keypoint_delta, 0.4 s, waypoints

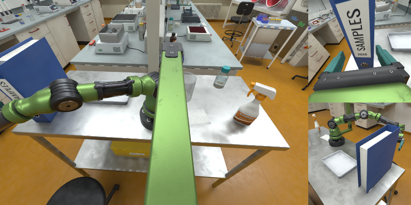R -567 384 363, -19 27 94, 98 0 19, 94. Camera 548, 0 72 70, 100 0 0

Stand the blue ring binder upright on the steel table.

R521466475483555457475555485
